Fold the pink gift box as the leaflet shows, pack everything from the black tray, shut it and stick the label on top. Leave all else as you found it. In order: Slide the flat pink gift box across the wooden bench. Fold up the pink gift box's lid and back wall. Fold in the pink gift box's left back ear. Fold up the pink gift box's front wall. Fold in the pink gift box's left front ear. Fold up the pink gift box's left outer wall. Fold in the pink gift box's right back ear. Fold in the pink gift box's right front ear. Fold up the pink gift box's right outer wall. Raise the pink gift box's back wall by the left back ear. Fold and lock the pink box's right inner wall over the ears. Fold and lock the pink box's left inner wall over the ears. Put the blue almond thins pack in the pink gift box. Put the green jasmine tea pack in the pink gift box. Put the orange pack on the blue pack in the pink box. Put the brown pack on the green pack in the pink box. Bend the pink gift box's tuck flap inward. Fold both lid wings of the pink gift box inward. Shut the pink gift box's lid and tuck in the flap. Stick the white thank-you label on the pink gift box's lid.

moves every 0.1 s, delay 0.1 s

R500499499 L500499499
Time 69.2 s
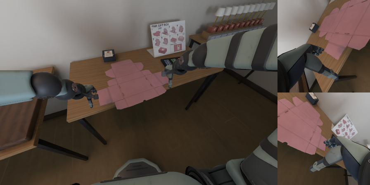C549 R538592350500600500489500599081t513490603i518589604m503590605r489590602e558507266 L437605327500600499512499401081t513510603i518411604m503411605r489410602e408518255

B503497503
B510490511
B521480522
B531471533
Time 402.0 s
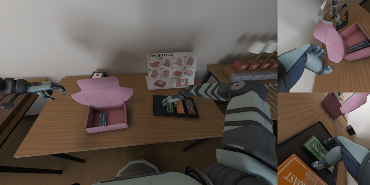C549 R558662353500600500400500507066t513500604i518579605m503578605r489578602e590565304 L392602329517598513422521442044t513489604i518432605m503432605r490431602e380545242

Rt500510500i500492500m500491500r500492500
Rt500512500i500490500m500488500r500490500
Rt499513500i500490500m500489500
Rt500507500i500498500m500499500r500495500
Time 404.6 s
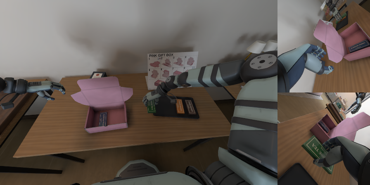C549 R515632336500600500400500494045t513509604i518566605m503567605r490566602e577539300 L392602329517598513422521442044t513489604i518432605m503432605r490431602e380545242

R446496483500496501500
R446497485500497501500
R445497487500497501500
R446497488500497501500
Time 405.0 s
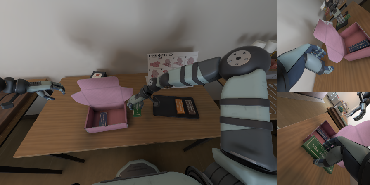C549 R492631329500600500401500489045t513509604i518566605m503567605r489566602e562538304 L392602329517598513422521442044t513489604i518432605m503432605r490431602e380545242

R446498489500497500500
R447502490500498500500
R449508492500498501500
R461524497e465529509
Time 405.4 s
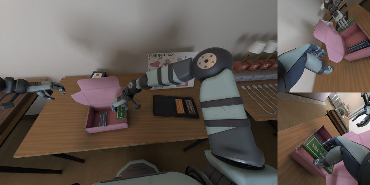C549 R469631325500600500401500485045t513509604i518566605m503567605r489566602e544541306 L392602329517598513422521442044t513489604i518432605m503432605r490431602e380545242

R475540502e473538511
R488550503e480543511
R497550502
R501540500
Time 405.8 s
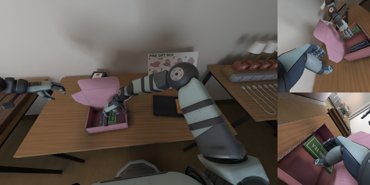C549 R457646325500600499401500484045t513509604i518566605m503567605r489566602e533554309 L393602329517598513422521442044t513489604i518432605m503432605r490431602e380545242

R501529499
R501519499
R501514499
R501507499
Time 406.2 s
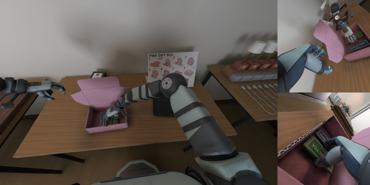C549 R457660325500600500401500484045t513509604i518566605m503567605r489566602e529565311 L393602329517598513422521442044t513489604i518432605m503432605r490431602e380545242

R501502499
hold
hold
Rt500512499i500494500m500497500r500498500
Rt500504500i500498500m500499500r500499500
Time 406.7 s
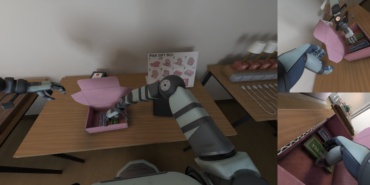C549 R457662325500600500401500484045t513509604i518566605m503567605r489567602e529566311 L392602329517598513422521442044t513489604i518432605m503432605r490431602e380545242

Rt500499500i500500499m500501500r500501500
Ri500501500
Rm500501500r500501500
Rt500499500i500501500m500501500r500501500
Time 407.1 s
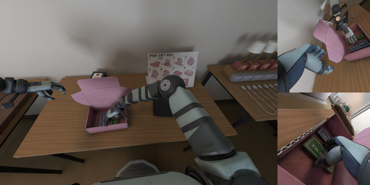C549 R457662325500600500401500484048t513507604i518568605m503568605r489568602e529566311 L392602329517598513422521442044t513489604i518432605m503432605r490431602e380545242

Rt500497500i500503500m500503500r500503500
Rt500494500i500506500m500506500r500508500
Rt500496500i500506500m500506500r500507500
Rt500499500
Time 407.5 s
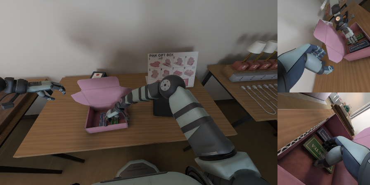C549 R457662325500600500401500484057t513503604i518573605m503572605r489573602e529566311 L392602329517598513422521442044t513489604i518432605m503432605r490431602e380545242

R501498499
R501488499
R501476498
R502461498
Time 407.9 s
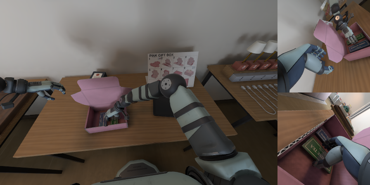C549 R457659325500600500401500484060t513503604i518575605m503575605r489576602e529565311 L393602329517598513422521442044t513489604i518432605m503432605r490431602e380545242

R503451497
R506445497
R512448496
R527459499e528470493
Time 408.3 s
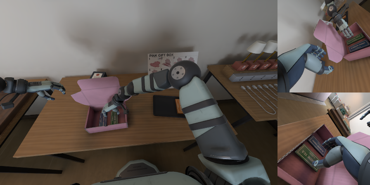C549 R458639325499600500401499484060t513503604i518575605m503575605r489576602e533550308 L393602329517598513422521442044t513489604i518432605m503432605r490431602e380545242

R542474502500501499500e537478496
R552489506500502500500
R556498508500503500500
R557503508
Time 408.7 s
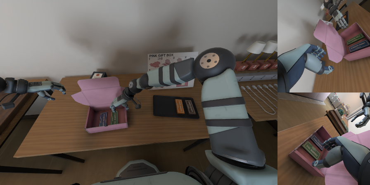C549 R475630326499600500401499486060t513503604i518575605m503575605r489576602e548540306 L393602329517598513422521442044t513489604i518432605m503432605r490431602e380545242

R556503509500502500500t500499500i500502500m500502500r500502500
R556504510500503500500t500497500i500504500m500504500r500504500
R557505510500504499500
R556505511500504499500
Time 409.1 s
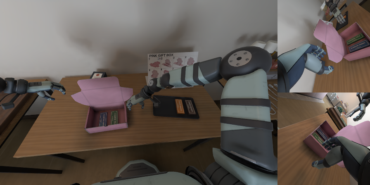C549 R498632330499600500401499490064t513501604i518578605m503578605r489578602e565538303 L392602329517598513422521442044t513489604i518432605m503432605r490431602e380545242

R556505513500503500500
R556505514500504500500e532507490
R555506514500504499500e530509490
R555506514500504499500e526509491
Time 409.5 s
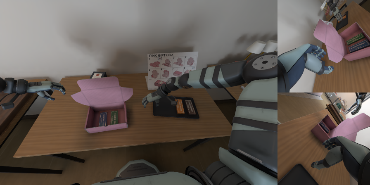C549 R521634335499600500400499496066t513500604i518579605m503579605r489579602e579539299 L392602329517598513422521442044t513489604i518432605m503432605r490431602e380545242

R555506514500504500500
R555506514500504500500
R554506514500504500500
R554506515500505499500
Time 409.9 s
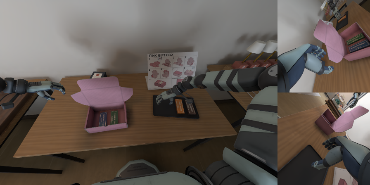C549 R544637342499600500400499501066t513500604i518579605m503579605r489579602e590542295 L392602329517598513422521442044t513489604i518432605m503432605r490431602e380545242

R554507514500505499500
R554507514500504500500
R551506513501504500500
R542504510
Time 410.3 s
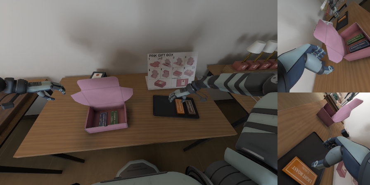C549 R566640348499600500400499508066t513500604i518579605m503579605r489579602e596547293 L392602329517598513422521442044t513489604i518432605m503432605r490431602e380545242

R530503507500502499500
R516502504
R505500501500501500500
hold
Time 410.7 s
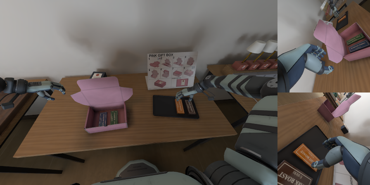C549 R577641351500600500401500510066t513500604i518579605m503579605r489579602e598552293 L392602329517598513422521442044t513489604i518432605m503432605r490431602e379545242

hold
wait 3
R499499499
hold
hold
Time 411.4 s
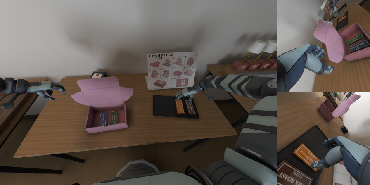C549 R577641351500600500401500511066t513500604i518579605m503579605r489579602e599552292 L392602329517598513422521442044t513489604i518432605m503432605r490431602e380545242

hold
R500510498
R501521498
R502532498
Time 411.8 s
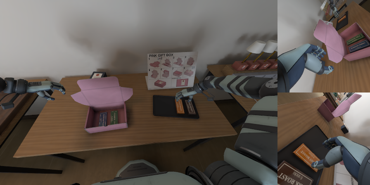C549 R577644351500600500401500511066t513500604i518579605m503579605r489579602e599553293 L392602329517598513422521442044t513489604i518432605m503432605r490431602e380545242

R502535499
R500533499
R500526499
R500519499
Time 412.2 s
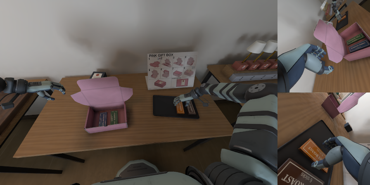C549 R577657351500600499401500511066t513500604i518579605m503579605r489579602e598562297 L392602329517598513422521442044t513489604i518432605m503432605r490431602e379545242

R500515498
hold
R500502499
hold
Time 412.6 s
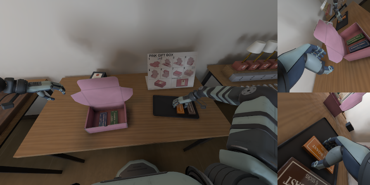C549 R577662351500600500401500511066t513500604i518579605m503578605r489579602e597567298 L392602329517598513422521442044t513489604i518432605m503432605r490431602e380545242

Rt500504500i500496500m500496500r500497500
Rt500507500i500492500m500493500r500493500
Rt500511500i500490500m500489500r500490500
Rt500513500i500489500m500488500r500490500
Rt500512500i500495500m500490500r500495500
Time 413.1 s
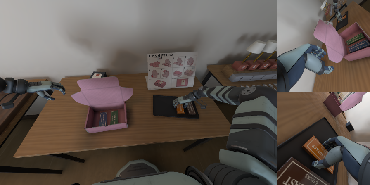C549 R577662351500600500401500511057t513503604i518571605m503574605r489573602e597567298 L392602329517598513422521442044t513489604i518432605m503432605r490431602e380545242

Rt500505500i500495500m500496500r500495500
Rt500503500i500498500m500501500r500495500
Rt500508500i500496500m500499500r500495500
Rt501515499i500493499m500498500r500498500
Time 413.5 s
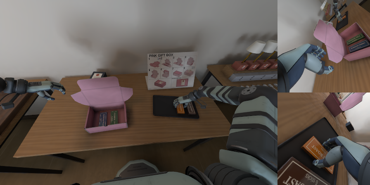C549 R577662351500600500401500511048t513506604i518566605m503567605r489566602e597567299 L392602329517598513422521442044t513489604i518432605m503432605r490431602e380545242

Rt501517499i500493499m500497500
Rt501517499i500491499m500496500
Rt500517498m500496499r501498499
hold
Rm500496499
hold
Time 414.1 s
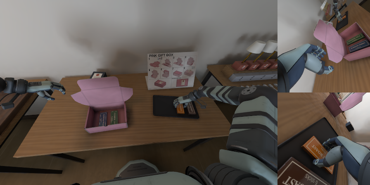C549 R577662351500600500401500511045t513508605i518565605m503566605r490566602e597567298 L392602329517598513422521442044t513489604i518432605m503432605r490431602e380545242

R501496498
R501485498
R500469499
R499454499
R493449496500499500500e503467486
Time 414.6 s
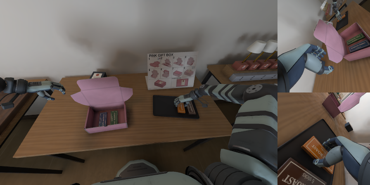C549 R577656350500600500401500511045t513508604i518565605m503566605r490566602e598562296 L392602329517598513422521442044t513489604i518432605m503432605r490431602e379545242

R480451493500498500500
R467463489500497500500
R456479487500497500500
R449490486499496500500
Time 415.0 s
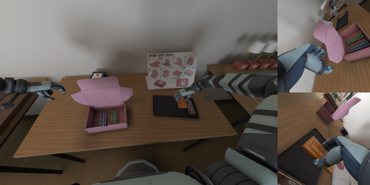C549 R569637349500600500400500508045t513508604i518565605m503566605r490566602e598548291 L392602329517598513422521442044t513489604i518432605m503432605r490431602e379545242

R446495485499496500500
R446496484500496500500
R446496483500496500500
R447495484500495501500
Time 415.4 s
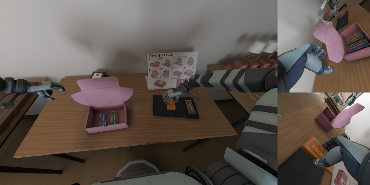C549 R547635343500600500400500503045t513508604i518565605m503566605r490566602e591541293 L392602329517598513422521442044t513489604i518432605m503432605r490431602e380545242

R446496484500495501500e480497512
R447496484500496501500
R447496484500496500500
R447496485500496500500
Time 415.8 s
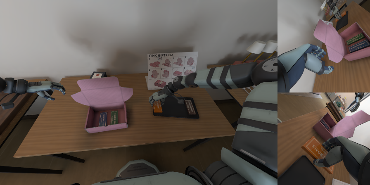C549 R525633336500600500400500496045t513508604i518565605m503566605r490566602e583539297 L392602329517598513422521442044t513489604i518432605m503432605r490431602e380545242

R446496485500496501500
R446497486500497501500
R447498487500497501500
R446497488500497500500
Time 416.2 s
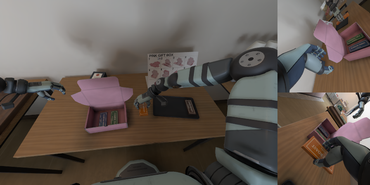C549 R502632331500600500400500491045t513508604i518565605m503566605r490566602e569538302 L392602329517598513422521442044t513489604i518432605m503432605r490431602e380545242

R446497489500498500500
R446498489500498501500e462508507
R447499489500498501500e462511506
R447498489e459511503
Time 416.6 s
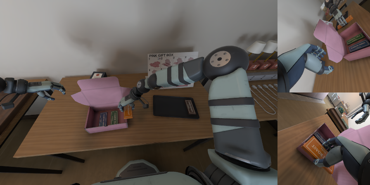C549 R479631326500600499401500487045t513508604i518565605m503566605r490566602e552539305 L392602329517598513422521442044t513489604i518432605m503432605r490431602e380545242

R447497490501498501500e458511501
R446499490
R446499490500498500500
R452509492
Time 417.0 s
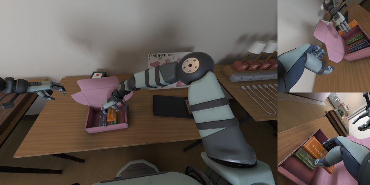C549 R456631323500600500401500485045t513508604i518565605m503566605r490566602e535544306 L392602329517598513422521442044t513489604i518432605m503432605r490431602e380545242

R461524497500499501500
R475539501
R488546502
R497543502
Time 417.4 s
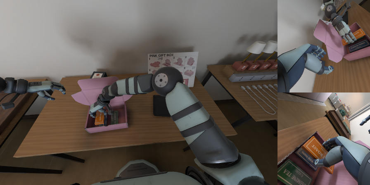C549 R439640321500600499401500483045t513508604i518566605m503566605r490566602e520555305 L393602329517598513422521442044t513489604i518432605m503432605r490431602e381545242

R500533500
R501523499
R501516498
R501510499
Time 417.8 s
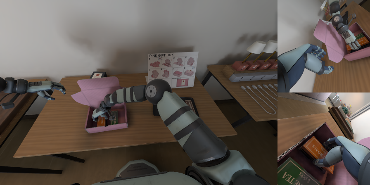C549 R438655322500600499401500483045t513508604i518566605m503566605r490566602e516567305 L393602329517598513422521442044t513489604i518432605m503432605r490431602e380545242

hold
hold
hold
hold
Rm501496499r499498500
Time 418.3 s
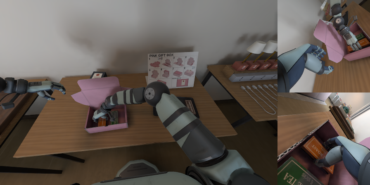C549 R438658322500600500401500483045t513508604i518566605m503566605r490566602e515569305 L393602329517598513422521442044t513489604i518432605m503432605r490431602e380545242

R502499500
hold
R502499499
hold
hold
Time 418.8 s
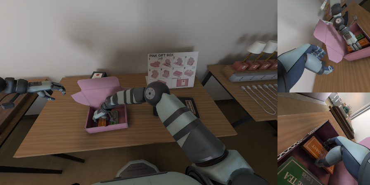C549 R438658322500600500401500483045t513508604i518566605m504566605r489566602e515569305 L393602329517598513422521442044t513489604i518432605m503432605r490431602e380545242

Rt500512499i499493499m500497500r500499500
Rt500504500i500498500m500499500
Rt500499500i500501500m500501500r500501500
hold
Ri500501500m500501500r500501500
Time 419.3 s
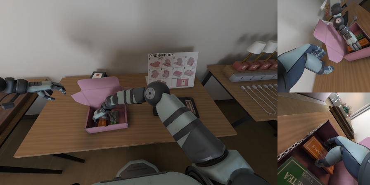C549 R438658322500600500401500483047t513507605i518566606m504567605r489567602e515569305 L393602329517598513422521442044t513489604i518432605m503432605r490431602e380545242

Rt500499500i500501500m500501500r500502500
Rt500497500i500503500m500503500r500503500
Rt500494500i500508500m500507500r500508500
Rt500496500i500507500
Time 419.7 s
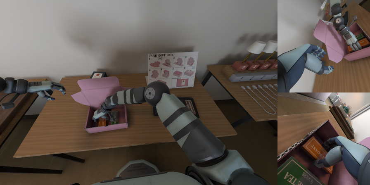C549 R438658322500600500401500483051t513505604i518568606m504569605r489569602e515569305 L393602329517598513422521442044t513489604i518432605m503432605r490431602e380545242

Rt500499500r501504500
R502497499t500502500
R502488499
R502476499
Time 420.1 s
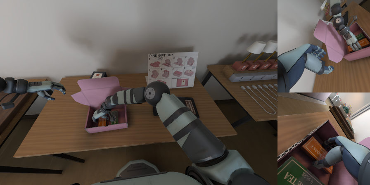C549 R438658322500600500401500483060t513502605i518575606m504575605r489575602e515569305 L393602329517598513422521442044t513489604i518432605m503432605r490431602e380545242

R502462498
R503451497m499500500e509469498
R510447496e517463497
R520451496e523463497
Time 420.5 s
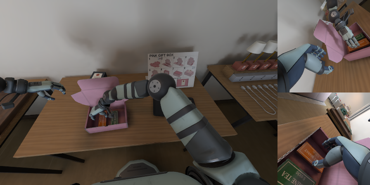C549 R438643322500600500401500483059t513503605i518575606m504575605r490575602e518558305 L393602329517598513422521442044t513489604i518432605m503432605r490431602e381545242

R536467500500501499500e532469500
R549485504
R555497508500501500500
R556501509500502500500
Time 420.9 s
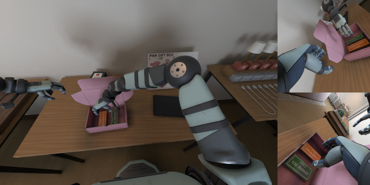C549 R451629322500600500401500484059t513503605i518575606m503575605r490575602e532544305 L393602329517598513422521442044t513489604i518432605m503432605r490431602e381545242

R556502508500502500500
R556501508500502500500
R557502509
R557502509500502500500
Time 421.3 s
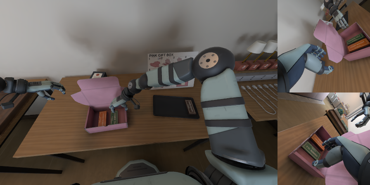C549 R474630325500600500401500487059t513503605i518575606m503575605r490575602e549539305 L392602329517598513422521442044t513489604i518432605m503432605r490431602e380545242

R556503509e540499495
R556503509500502499500t500498500i500502500m500502500r500502500e539501494
R556503509500502499500t500496500i500504500m500504500r500504500e536500491
R556503510500502500500e533501490
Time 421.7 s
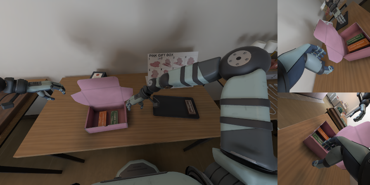C549 R497631329500600500401500490060t513503605i518576606m503575605r490576602e567538303 L392602329517598513422521442044t513489604i518432605m503432605r490431602e380545242

R556504510500502500500e532503489
R555504510500503500500
R556505510500503499500
R556505511500502499500
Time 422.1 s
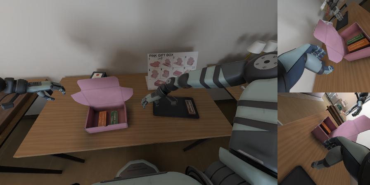C549 R520633334499600500400499493066t513500605i518579606m503578605r490579602e581539298 L392602329517598513422521442044t513489604i518432605m503432605r490431602e380545242

R555505511500502500500
R555504510500503500500
R556505510500503499500
R556505510500503499500
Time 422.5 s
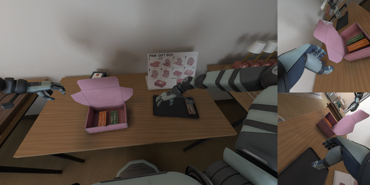C549 R543635338499600500400499497066t513500605i518579606m503578605r490579602e591541293 L392602329517598513422521442044t513489604i518432605m503432605r490431602e380545242

R555505510
R555505510500502500500
R555505510500503500500
R555505510500503500500
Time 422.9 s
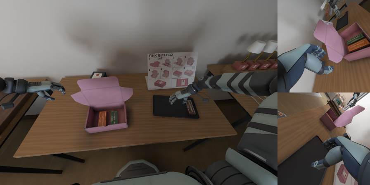C549 R566638343499600500400499500066t513500605i518579606m503578605r490579602e597545290 L392602329517598513422521442044t513489604i518432605m503432605r490431602e380545242

R553505510501502499500
R551505509500502499500
R542504507500502500500
R531503505500502500500
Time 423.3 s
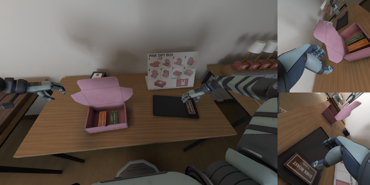C549 R588640348500600500400500504066t513500605i518579606m503578605r490579602e601553290 L392602329517598513422521442044t513489604i518432605m503432605r490431602e380545242

R516501502
R505499500
hold
hold
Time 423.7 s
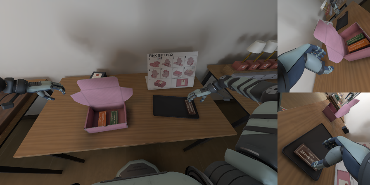C549 R597641349500600500400500506067t513500605i518579606m503578605r490579602e603558291 L392602329517598513422521442044t513489604i518432605m503432605r490431602e379545242

hold
hold
R499500499
hold
R499500499
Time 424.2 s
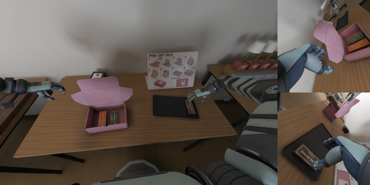C549 R597641349500600500400500506067t513500605i518579606m503578605r490579602e603558291 L392602329517598513422521442044t513489604i518432605m503432605r490431602e379545242

hold
hold
hold
R500509498
R501521498
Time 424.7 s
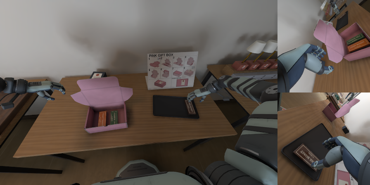C549 R596641349500600500400500506067t513500605i518579606m503578605r490579602e603558291 L392602329517598513422521442044t513489604i518432605m503432605r490431602e380545242

R502531498
R502536498
R501533498
R501527499
